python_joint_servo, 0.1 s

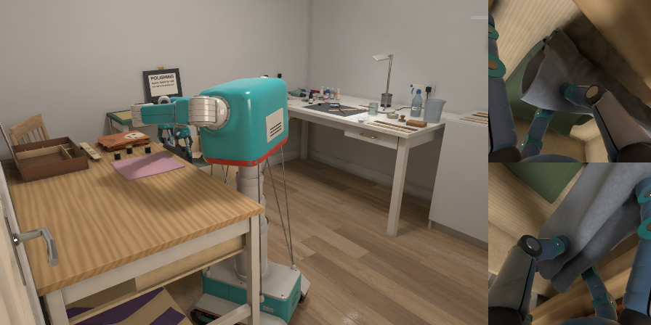R joints 68 29 -49 63 65 -92 -22, 589 -179 796, 4 5 -100, 48 87 6, 9, tips 0 -9 122, 77 0 121, 0 14 121, -75 0 122. L joints 86 13 -79 88 -102 81 152, 397 -65 805, 6 -6 -100, 50 87 -2, 4, tips 0 -4 120, 83 0 119, 0 -21 121, -75 0 121. Torso joints 367. Base. Camera -637 1358 1383, 41 -84 -35, -90 -43 -2
right.servo_j([1.178, 0.508, -0.849, 1.092, 1.128, -1.606, -0.387])
right.gripper.move(0.009)
right.move_thumb(0.000, -0.009, 0.122)
right.move_index(0.077, 0.000, 0.121)
right.move_middle(0.000, 0.014, 0.121)
right.move_ring(-0.075, 0.000, 0.122)
left.servo_j([1.502, 0.229, -1.382, 1.531, -1.777, 1.406, 2.651])
left.gripper.move(0.004)
left.move_thumb(0.000, -0.004, 0.120)
left.move_index(0.083, 0.000, 0.119)
left.move_middle(0.000, -0.021, 0.121)
left.move_ring(-0.075, 0.000, 0.121)
torso.move(0.367)
base.move(0.000, 0.000, 0.000)

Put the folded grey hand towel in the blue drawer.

right.servo_j([1.122, 0.544, -0.839, 1.146, 1.120, -1.566, -0.389])
right.gripper.move(0.000)
right.move_thumb(0.000, 0.005, 0.114)
right.move_index(0.075, 0.000, 0.122)
right.move_middle(0.000, -0.006, 0.110)
left.servo_j([1.472, 0.194, -1.395, 1.510, -1.801, 1.367, 2.659])
left.gripper.move(0.000)
left.move_thumb(0.000, -0.015, 0.112)
left.move_middle(0.000, -0.005, 0.113)
left.move_ring(-0.075, 0.000, 0.122)
base.move(0.000, 0.000, -0.001)
